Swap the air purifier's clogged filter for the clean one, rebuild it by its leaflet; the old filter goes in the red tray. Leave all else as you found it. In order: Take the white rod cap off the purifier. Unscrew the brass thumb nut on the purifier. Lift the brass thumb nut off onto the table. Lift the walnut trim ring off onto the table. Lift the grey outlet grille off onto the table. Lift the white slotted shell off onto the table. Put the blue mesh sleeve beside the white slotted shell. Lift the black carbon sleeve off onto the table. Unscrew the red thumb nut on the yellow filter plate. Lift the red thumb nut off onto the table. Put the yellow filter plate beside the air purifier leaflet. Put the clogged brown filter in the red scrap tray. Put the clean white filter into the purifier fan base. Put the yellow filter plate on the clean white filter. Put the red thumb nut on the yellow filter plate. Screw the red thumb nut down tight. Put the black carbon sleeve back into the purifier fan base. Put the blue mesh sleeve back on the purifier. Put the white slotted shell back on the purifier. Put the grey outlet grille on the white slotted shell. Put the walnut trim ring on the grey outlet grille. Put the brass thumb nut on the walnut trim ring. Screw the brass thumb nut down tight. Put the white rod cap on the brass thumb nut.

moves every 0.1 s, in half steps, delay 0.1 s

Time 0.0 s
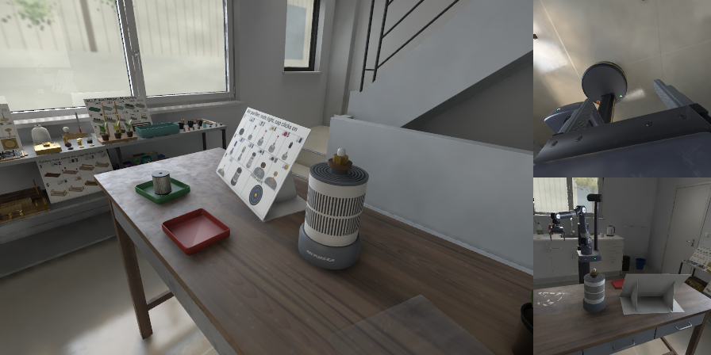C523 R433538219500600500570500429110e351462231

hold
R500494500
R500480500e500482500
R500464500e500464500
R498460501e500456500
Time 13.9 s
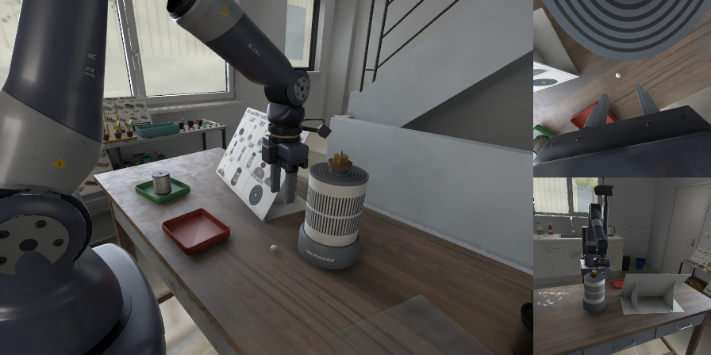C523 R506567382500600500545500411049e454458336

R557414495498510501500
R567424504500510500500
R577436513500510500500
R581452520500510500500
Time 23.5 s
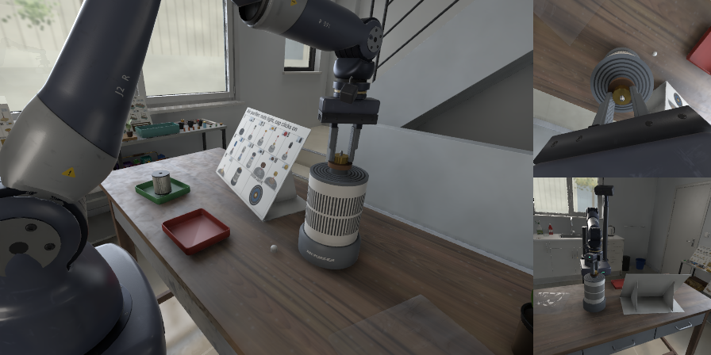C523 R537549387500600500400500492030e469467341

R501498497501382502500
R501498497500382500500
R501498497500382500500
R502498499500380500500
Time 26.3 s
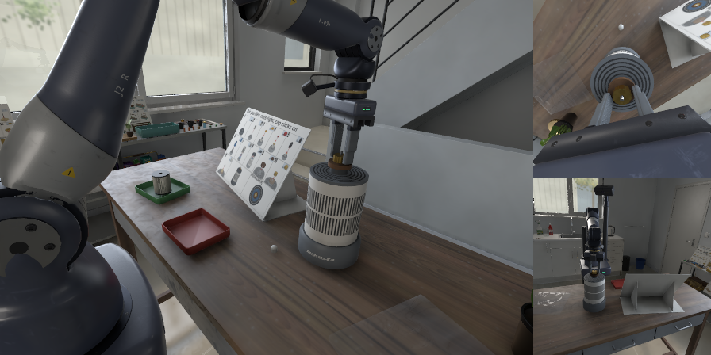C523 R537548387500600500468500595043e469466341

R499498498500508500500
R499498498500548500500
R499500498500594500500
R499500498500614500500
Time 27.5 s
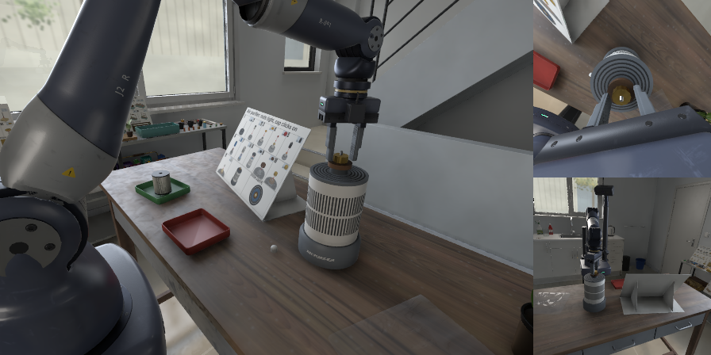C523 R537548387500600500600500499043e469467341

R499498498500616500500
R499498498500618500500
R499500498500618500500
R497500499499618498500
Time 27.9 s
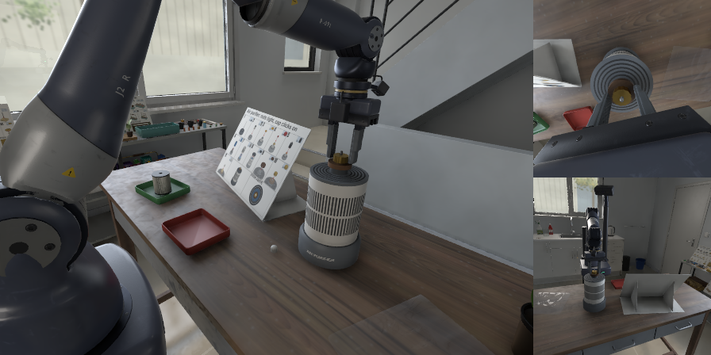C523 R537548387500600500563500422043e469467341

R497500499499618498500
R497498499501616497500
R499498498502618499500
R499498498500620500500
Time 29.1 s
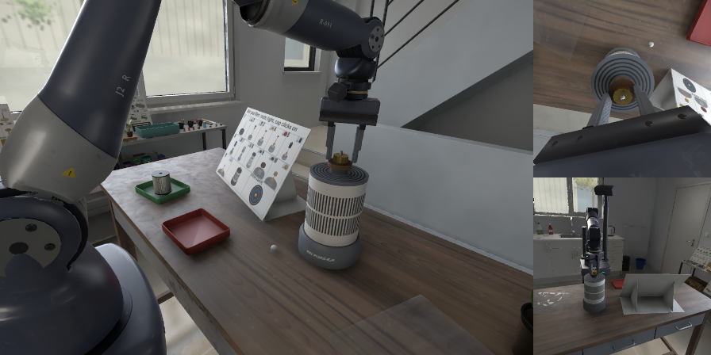C523 R537548387500600500408500539043e469467341

R499498498500524500460
R499498498500504500460
R499500498500500500460
R499500498500498500467
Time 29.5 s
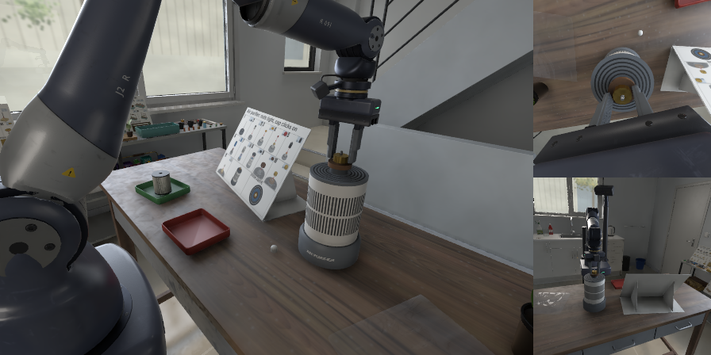C523 R537548387500600500425500566033e469467341

hold
hold
hold
hold
R499500498500452500500
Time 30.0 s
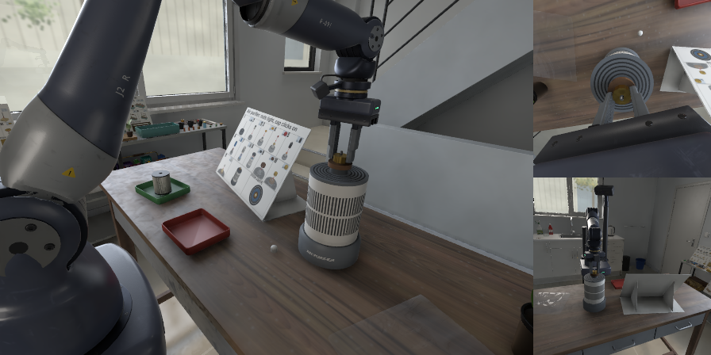C523 R537548387499600500424500566030e469467341

R499500498500402500500
R499500496500384500500
R499500496500382500500
R501500496501382502500
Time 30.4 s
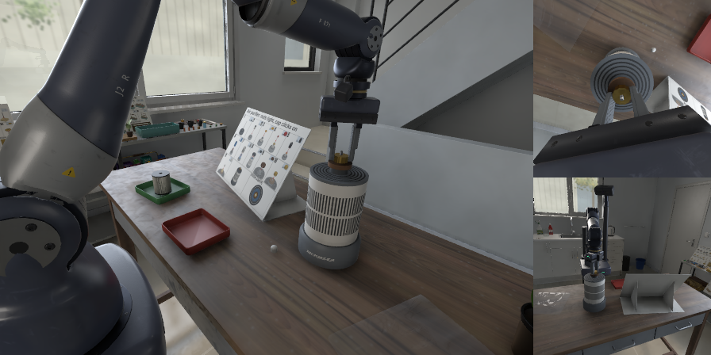C523 R537548387500600500400500503030e469467341

R501500497501382502500
R501498497501382502500
R501498497501384502500
R503498497501382502500
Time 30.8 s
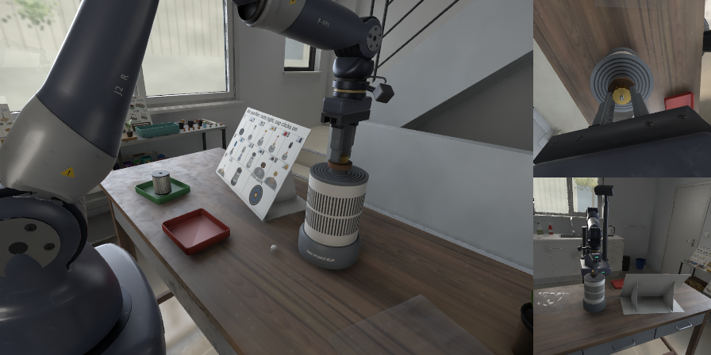C523 R536548387500600500443500418030e468466341

R503498497500382500500
R504498499500382500500
R504500499500382500500
R504500499500382500500
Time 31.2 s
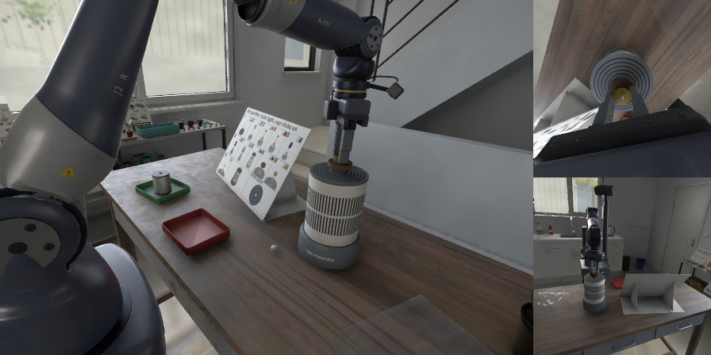C523 R536548387500600500517500402030e469466341

R504500499500384500500
R502498499500380500500
R503498501500382500500
R503500501500384500500
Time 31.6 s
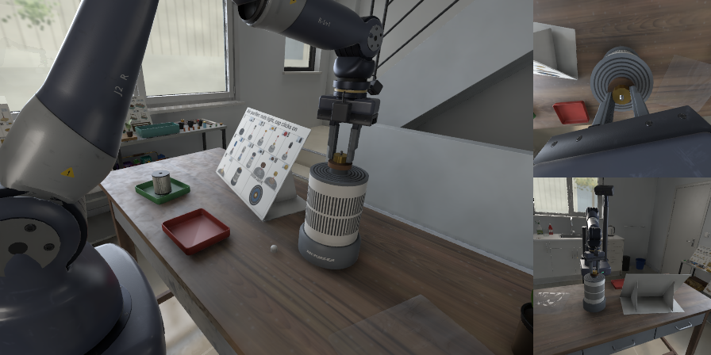C523 R536548387500600500587500452030e469466341

R503500501500382500500
R501500502501382502500
R501500502501382502500
R501498502501382502500
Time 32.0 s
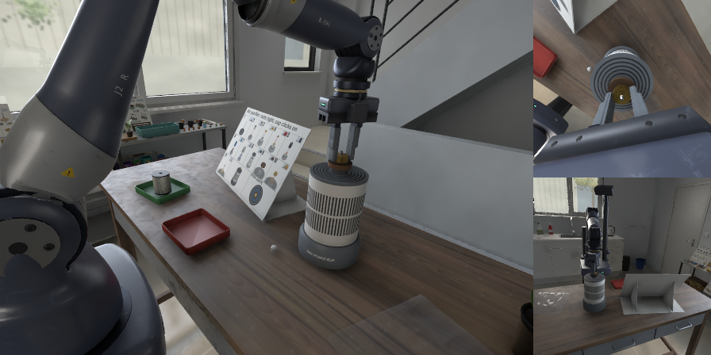C523 R537548387500600499593500536030e469466341

R500498500501382502500
R500498500501384502500
R498498501501382502500
R498498501501382502500
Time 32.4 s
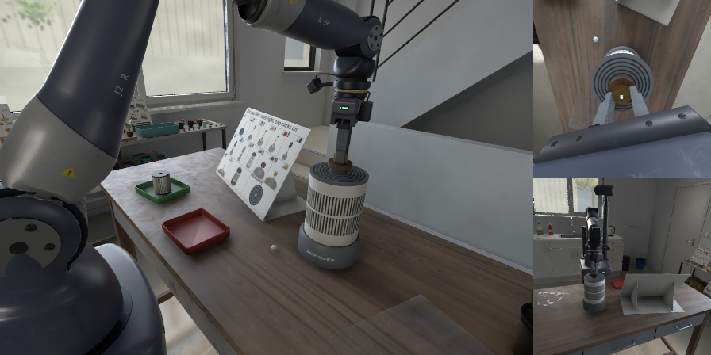C523 R537548387501600500530500595030e468466341

R498498501501390502500
R497498499501430502500
hold
hold
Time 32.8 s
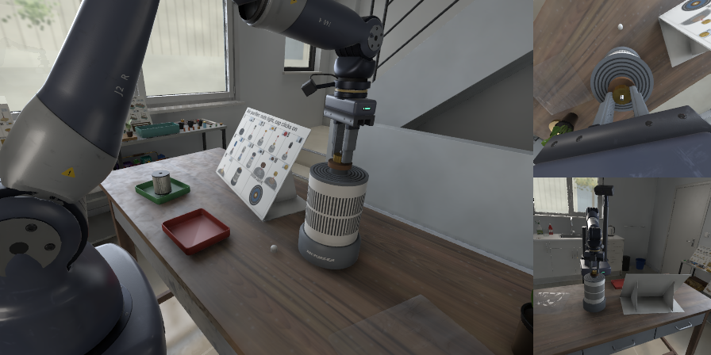C523 R537548387500600500468500595030e469466341

hold
R499500498500500500514
hold
hold
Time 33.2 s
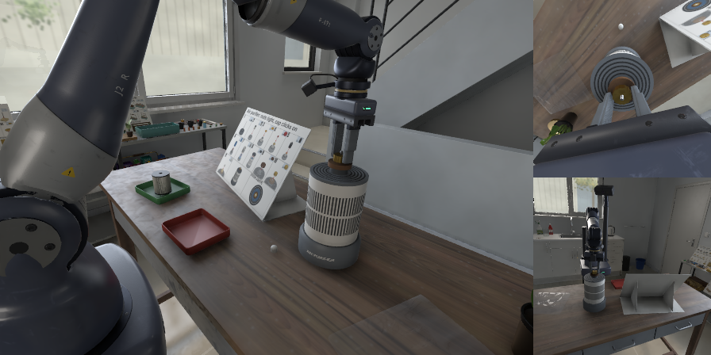C523 R537548387500600500468500595043e469466341

hold
R497498499500526500500
R497498499500574500500
R499498498500606500500
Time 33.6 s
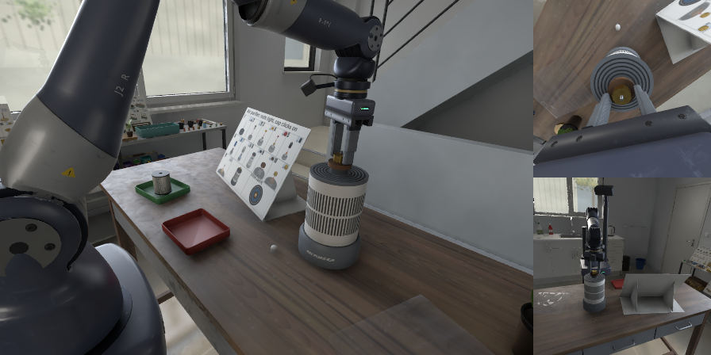C523 R537548387500600500482500598044e469466341

R499498498500616500500
R499498498500616500500
R499500498500616500500
R499500498499618498500
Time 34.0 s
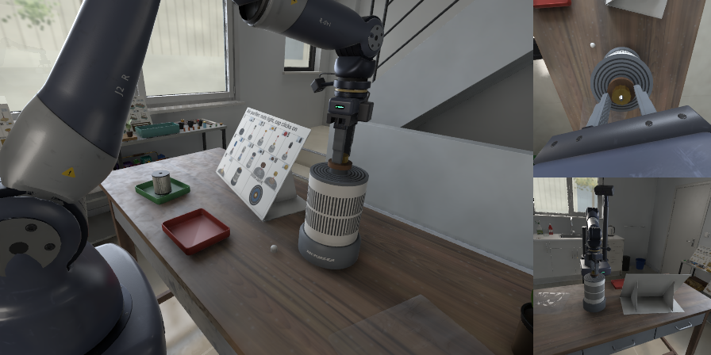C523 R537548387500600500563500577044e469466341

R499498498499620498500
R497498499500618500500
R499498498500618500500
R499500498500618500500
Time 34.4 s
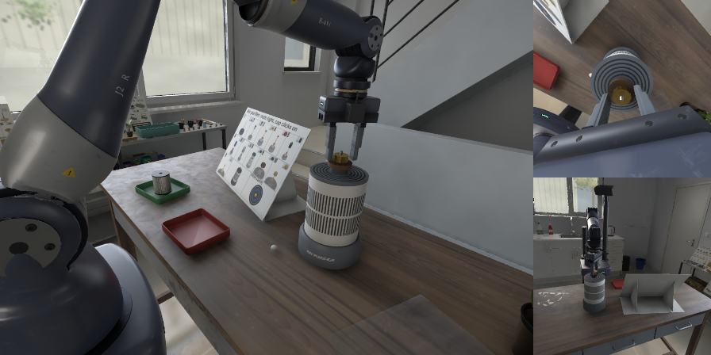C523 R537548387500600500600500499044e469466341

R499500496499616498500
R497498497499616498500
R497498499502616499500
R499498498502618499500
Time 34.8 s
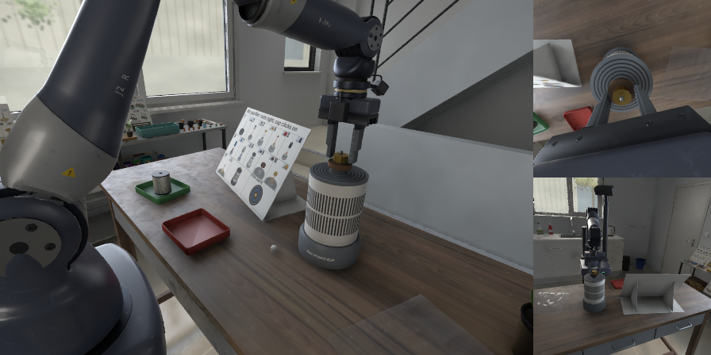C523 R537548387500600500562500422044e469466341

R499498498500618500500
R499498498500618500500
R499500498500616500500
R499500498499616498500
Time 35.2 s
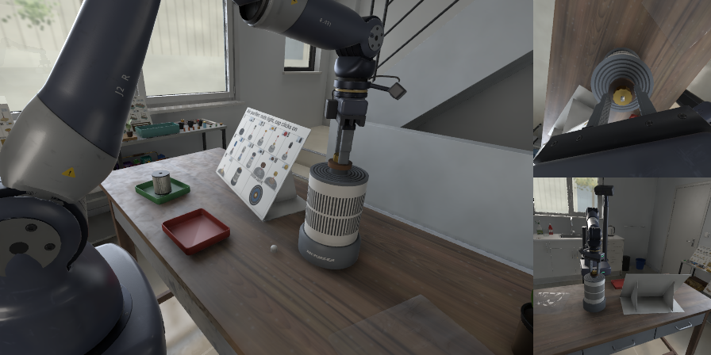C523 R537548387500600500480500402044e469466341

R499498498499620498500
R497498499500620500500
R497498499500616500500
R499500498499618498500
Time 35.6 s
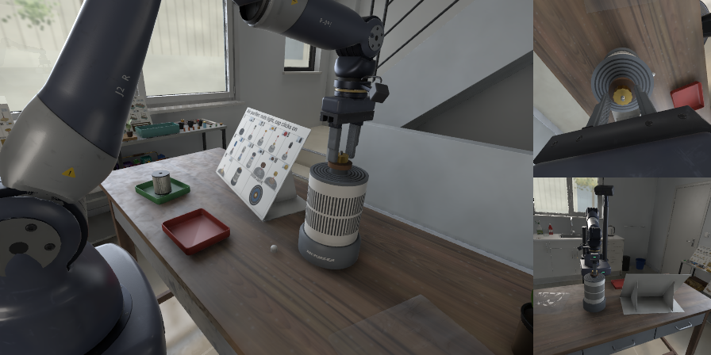C523 R537548387499600500411499454044e469467341

R499500498499618498500
R499498498502618499500
R499498498502618499500
R499498498499592498500
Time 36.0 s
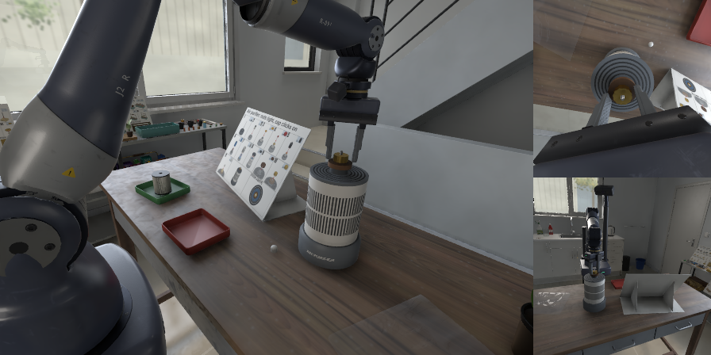C523 R537548387500600500408499540044e469467341

R497498499499544498500
R497498499500512500460
R499498498500500500460
R499500498500498500460
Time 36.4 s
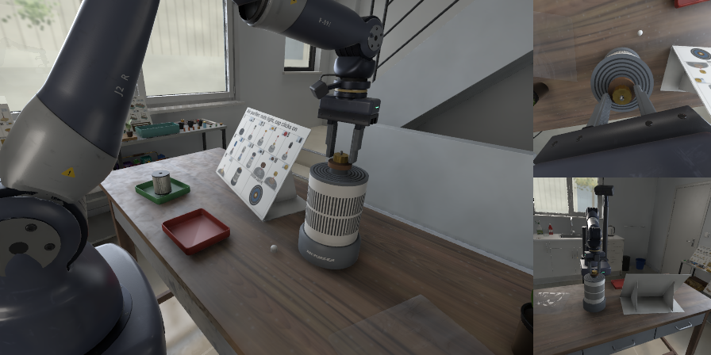C523 R537548387500600500425500566039e469466341

R499500498500498500466
hold
R499500498500500500500
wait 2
R499500498500452500500
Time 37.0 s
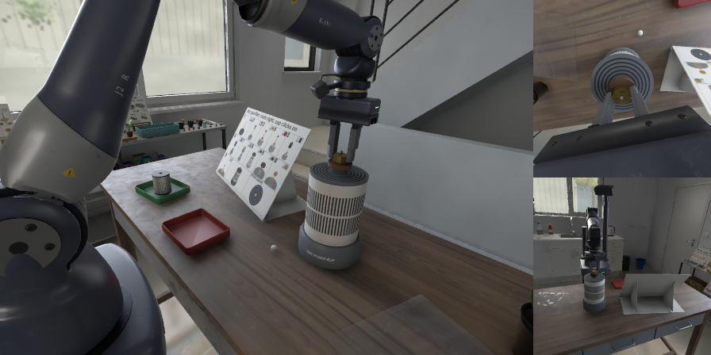C523 R537548387500600500425500566030e469466341

R499500498500402500500
R499500498501384502500
R499500498501382502500
R501500497500382500500
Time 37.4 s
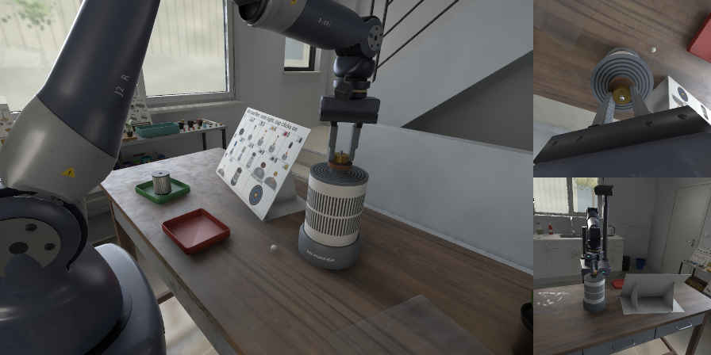C523 R537548387500600500400500503030e469466341

R501498497500382500500
R501498497501382502500
R501498497501382502500
R501498497500384500500
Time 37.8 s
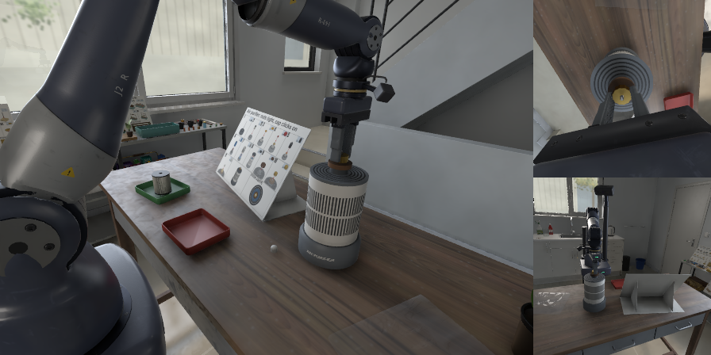C523 R536548387500600500443500418030e469466341

R501498497500382500500
R502500499500382500500
R502500499500382500500
R502500499500382500500
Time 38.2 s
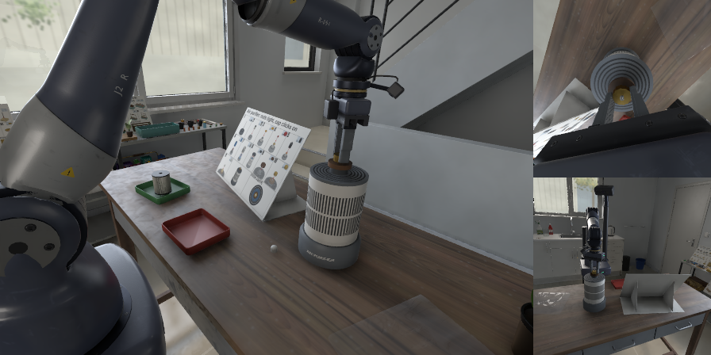C523 R536548387500600500517500401030e469466341

R502500499500380500500
R502500499500382500500
R502500499501382502500
R502500499501382502500
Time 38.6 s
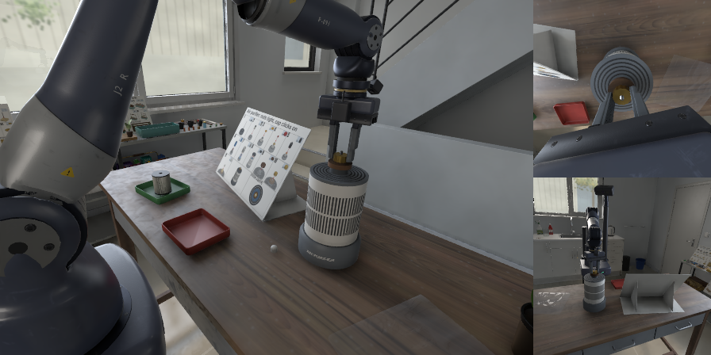C523 R537548387500600500587500451030e468466341

R502500499500380500500
R500500500500382500500
R500498500500382500500
R500498500501382502500
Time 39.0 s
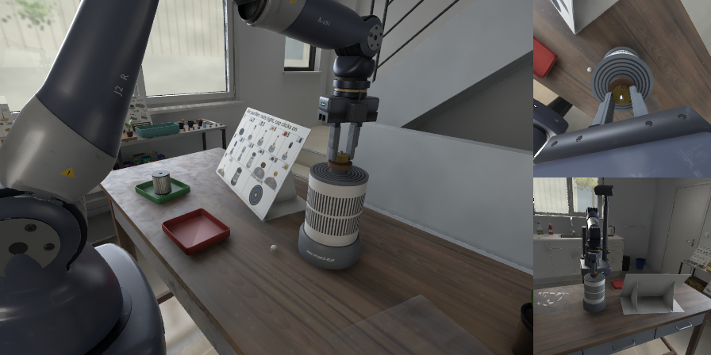C523 R537548387500600500588500547030e468466341

R500498500501384502500
R500498500501382502500
R500500500500380500500
R500500500500382500500
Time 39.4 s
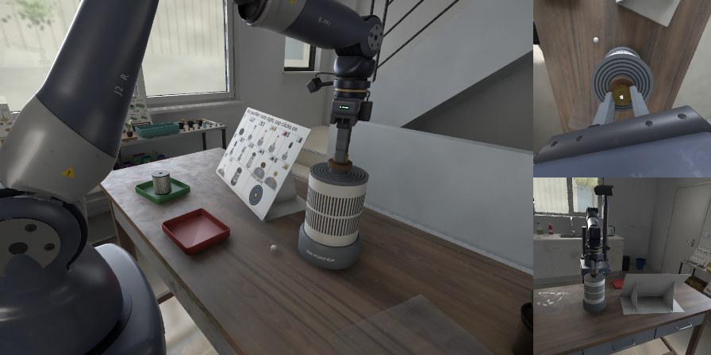C523 R537548387500600500531500595030e468466341

R500500500501390502500
R499500498500432500500
R499500498500476500500
hold
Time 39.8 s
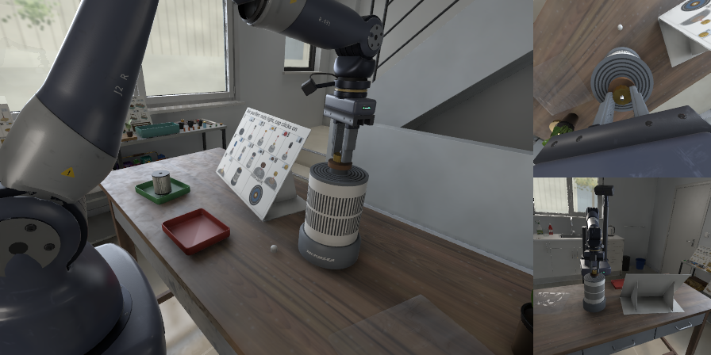C523 R537548387500600500468500595030e468466341

hold
R499500498500500500514
hold
hold
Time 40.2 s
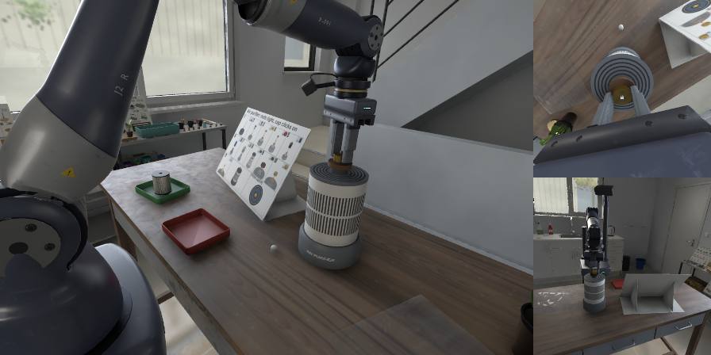C523 R537548387500600500467500594038e468466341

R499498498
R499498498500508500500
R499498498500550500500
R499498498500594500500
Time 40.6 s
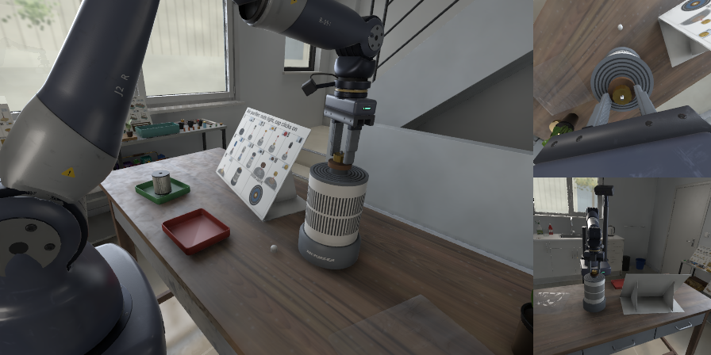C523 R537548387500600500482500598044e469466341

R499498498500614500500
R499498498499616498500
R497498499499618498500
R497498499500618500500
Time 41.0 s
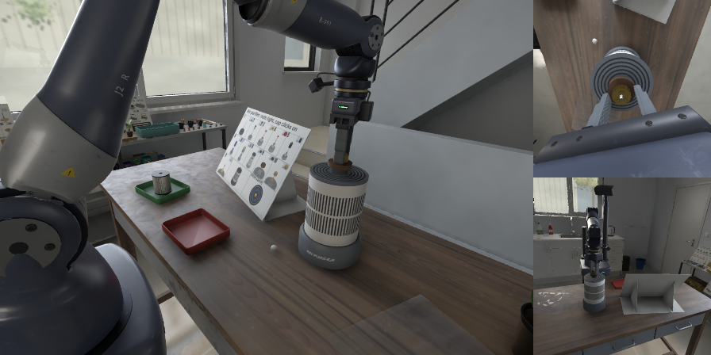C523 R537548387500600500555500584044e469466341

R499500498500618500500
R499500498500618500500
R499498498500618500500
R499498498500618500500
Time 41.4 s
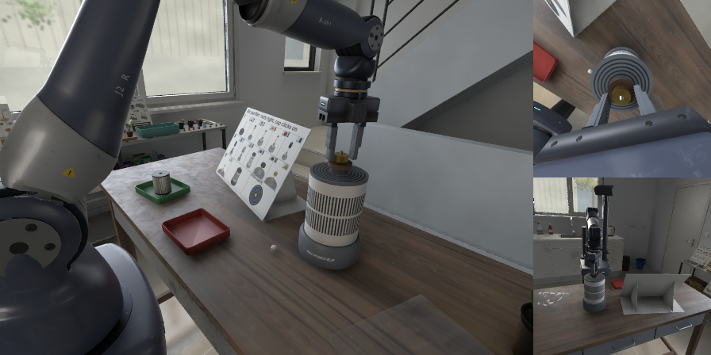C523 R537548387500600500600500499044e469466341

R499500498499616498500
R497500499499618498500
R497498499500618500500
R499498498500618500500
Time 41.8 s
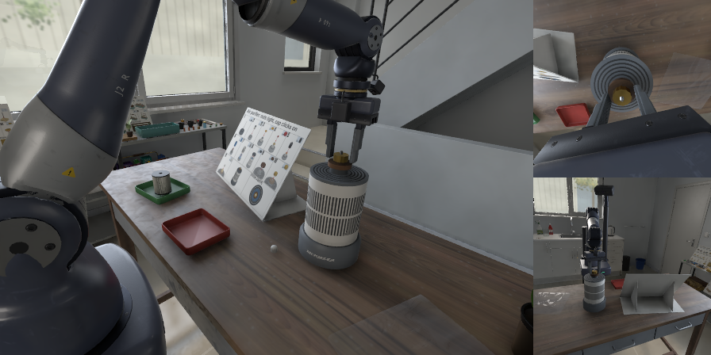C523 R537548387500600500571500429044e469466341

R499498498500616500500
R499500498499618498500
R499500498499618498500
R497498499502616499500
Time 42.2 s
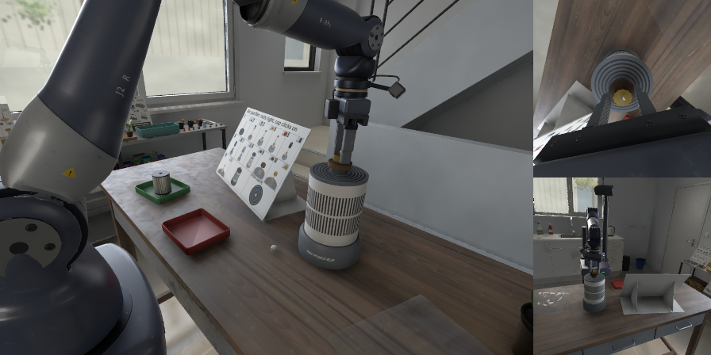C523 R537548387500600499491499400044e469467342

R497498499502618499500
R499498496499618498500
R499500498499620498500
R499498498500618500500
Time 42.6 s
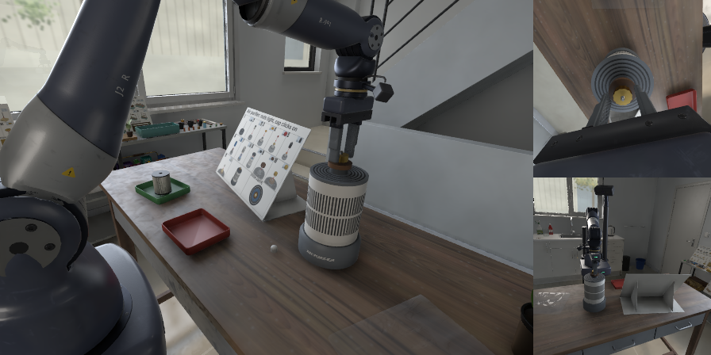C523 R537548387500600500417500445044e469466341

R499498498500618500500
R499498498499618498500
R497500499499616498500
R497498499502610499500
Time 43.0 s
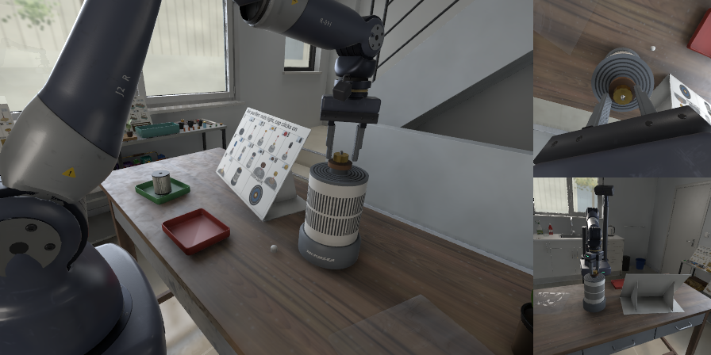C523 R537548387500600500405500530044e469467341

R499498498502568499500
R499498498500524500460
R499500498500504500460
R499500498500500500460
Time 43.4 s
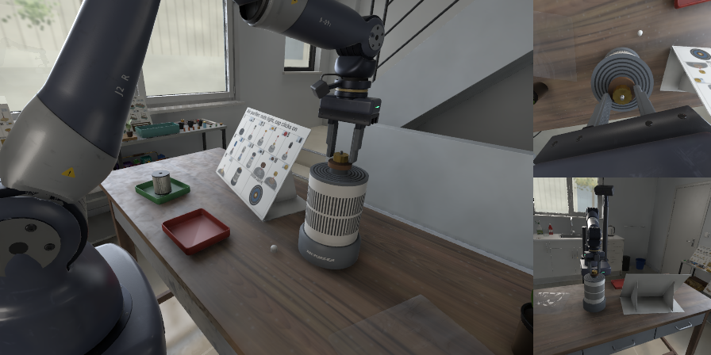C523 R537548387500600500425500566033e469466341

R499498498500498500467
hold
hold
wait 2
R499498498500452500500
